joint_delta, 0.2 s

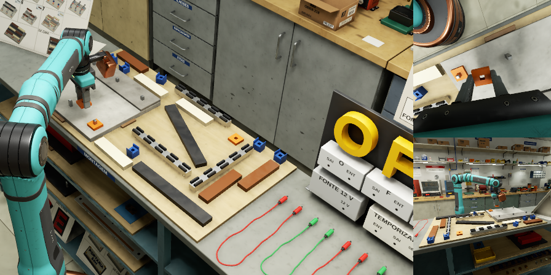R joints -47 -4 105 -1 79 51, 438 398 952, 0 -1 -100, 8 100 -1, 37. Camera -250 -962 2119, 51 55 -66, 77 -64 5

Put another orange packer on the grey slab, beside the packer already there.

R458532470504495491490
